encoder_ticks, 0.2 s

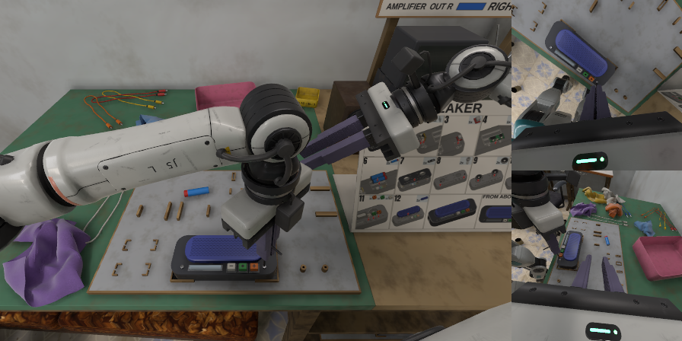R joints -34 97 30 116 -47 47 -57, 440 -232 213, 31 71 -63, 93 -37 4, 26. L joints 83 -7 -83 91 -96 98 124, 335 -112 124, 0 0 -100, 46 -89 0, 2. Torso joints 373. Base. Head -19 45. Camera 147 -27 524, 67 -23 -71, -33 -94 0
1660,3155,2393,3372,1515,2577,1396,26,2997,1972,1103,3088,952,3162,3463,2,373,0,0,2048,1827,2561

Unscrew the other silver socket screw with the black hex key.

1660,3156,2393,3373,1515,2576,1397,26,2997,2020,1125,3148,952,3147,3449,0,373,0,0,2048,1827,2561
